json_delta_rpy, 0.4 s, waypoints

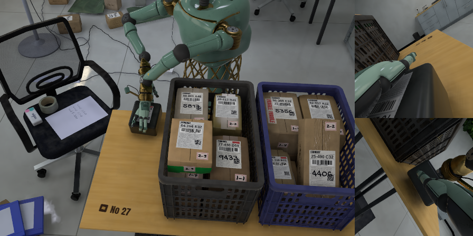R 375 -22 28, 27 20 -94, 48 82 31, 26, tips 47 88 62, 22 118 84, 7 134 79. L 517 105 43, 30 4 -95, -47 -86 -19, 0, tips 54 -80 67, 19 -69 89, 4 -71 94. Camera 1054 954 1160, -45 -51 -73, -75 66 0

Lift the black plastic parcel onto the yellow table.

{"right": {"position": {"x": 3.8, "y": 1.5, "z": -2.1}, "rotation": {"roll": -1.4, "pitch": 1.7, "yaw": -1.4}, "grip": 0.28, "thumb": {"thumb_x": 0.1, "thumb_y": 0.0, "thumb_z": 0.1}, "index": {"index_x": 0.7, "index_y": 2.1, "index_z": -3.0}, "middle": {"middle_x": -16.2, "middle_y": -7.6, "middle_z": 4.4}}, "left": {"position": {"x": -3.5, "y": -3.6, "z": 0.7}, "rotation": {"roll": 0.3, "pitch": -0.2, "yaw": 0.4}, "thumb": {"thumb_x": 0.4, "thumb_y": -0.1, "thumb_z": 0.1}, "index": {"index_x": -1.0, "index_y": 8.6, "index_z": -4.0}, "middle": {"middle_x": -0.7, "middle_y": 8.0, "middle_z": -4.0}}}
